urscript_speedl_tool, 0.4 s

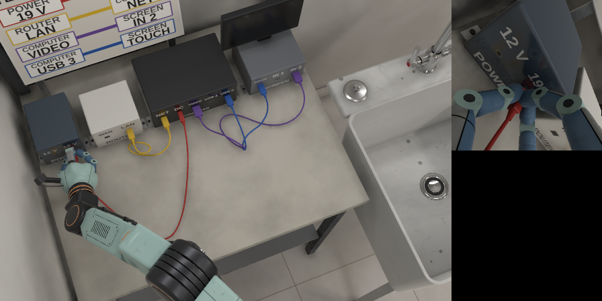R -370 1389 532, -31 48 82, 72 -44 53, 2, tips 0 -13 145, -1 -1 141, -11 7 144. Base. Camera 1454, 1 93 36, 100 -1 0

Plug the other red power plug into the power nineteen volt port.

speedl(in_tool([0.001, 0.000, 0.003, 0.00, 0.00, 0.00]), a=5)
rq_move(255)
set_thumb([0.000, 0.000, 0.000])
set_index([0.002, 0.003, 0.004])
set_middle([0.001, -0.003, 0.000])
set_base([0.000, 0.000, 0.000])
